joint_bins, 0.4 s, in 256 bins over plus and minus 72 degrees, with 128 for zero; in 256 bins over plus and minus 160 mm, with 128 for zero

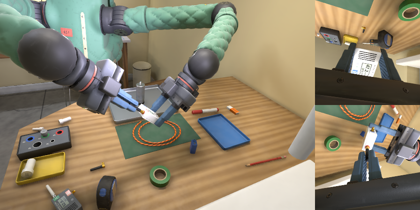R joints 108 -4 -111 62 -19 59 165, 801 386 227, -33 64 -69, -74 29 61, 6. L joints -50 106 44 105 132 -48 -53, 755 451 156, 32 -62 -72, 89 45 0, 44. Torso joints 532. Camera 1177 433 486, -83 4 -56, 1 100 7

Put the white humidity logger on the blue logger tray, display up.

128 128 128 128 128 128 128 49 128 128 128 128 128 128 128 80 128
